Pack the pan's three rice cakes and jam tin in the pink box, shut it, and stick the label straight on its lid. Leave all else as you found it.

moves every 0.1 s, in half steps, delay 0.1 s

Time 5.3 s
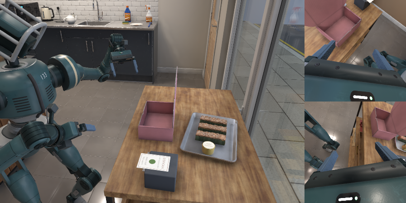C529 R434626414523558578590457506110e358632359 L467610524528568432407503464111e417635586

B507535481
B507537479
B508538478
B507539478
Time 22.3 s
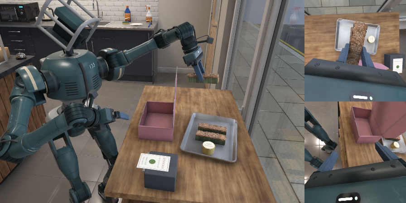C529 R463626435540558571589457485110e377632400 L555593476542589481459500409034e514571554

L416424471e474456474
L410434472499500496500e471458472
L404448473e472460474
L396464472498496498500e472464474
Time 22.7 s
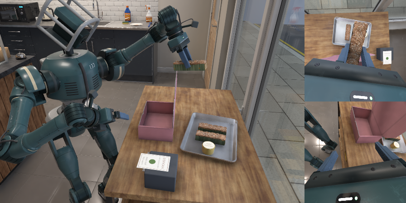C529 R463626435540558571589457485110e377632400 L537577470545587480459500409034e508561548

L393494475500494502500e477472473
L394524481501492504500e482480475
L407556487501490506500
L424580494501488506500
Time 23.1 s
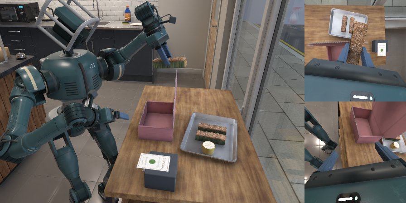C529 R463626435540558571589457485110e377632400 L515575465545587482462500407034e503555543

L443600499503486508500
L458608503504486510500e514520488
L471614507504488510500e519526493
L480614511502488510500e521532493
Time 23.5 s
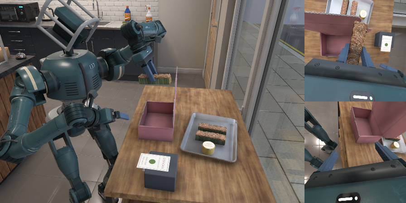C529 R463626435540558571589457485110e377632400 L502595464543590488472500404034e505558540

L486616512501488508500e523536492
L490614512501486508500e523538490
L494610513501488508500e522540488
L496604513501490508500e521540491
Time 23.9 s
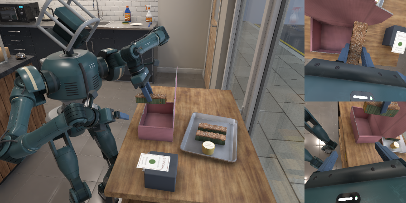C529 R463626435540558571589457485110e377632400 L499619466538592492481500402034e510565538

L498582511501492506500e515532492
L499556506501494504500e511522494
L498526502
L500508500
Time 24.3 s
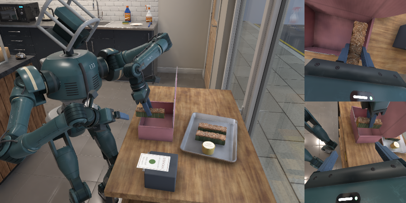C529 R463626435540558571589457485110e377632400 L498637468534594496487500401034e513572536

L500500500
hold
hold
hold
L520502497
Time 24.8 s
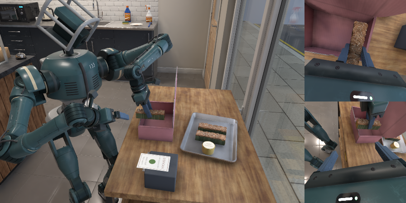C529 R463626435540558571589457485110e377632400 L498638468534594496487500401034e514573536

L537510492500498500500
L541530491
L531548493500500500500
L518562497
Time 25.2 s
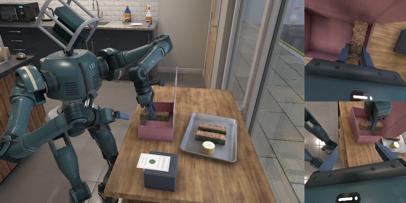C529 R463626435540558571589457485110e377632400 L504641467534594496488500401034e515575537

L506564499
L500562500e504522485
L498556500
L498546500
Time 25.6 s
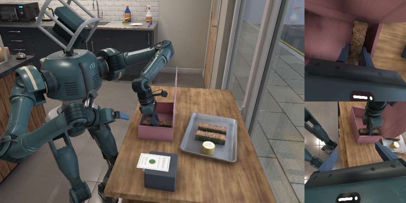C529 R463626435540559570589457485110e377632400 L507654467534594496488500401034e517581534

L498532500500500500510
L498516500
hold
hold
